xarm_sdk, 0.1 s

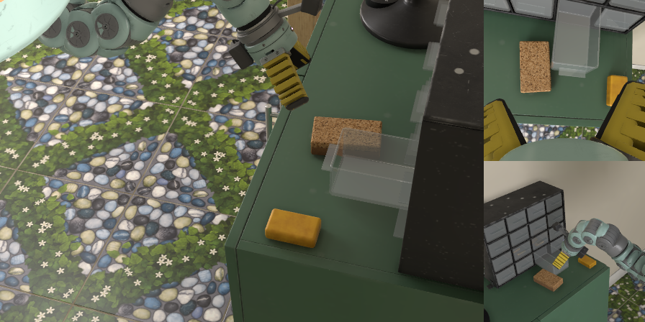R 240 -442 955, -7 -57 -82, -95 -21 23, 87. Camera -560 -654 1672, 64 25 -73, 31 -95 -6
arm.set_servo_cartesian([240.2, -442.4, 955.2, 164.1, -31.5, -68.8])
arm.set_gripper_position(848)

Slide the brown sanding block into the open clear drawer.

arm.set_servo_cartesian([259.4, -435.3, 951.2, 173.0, -35.9, -75.8])
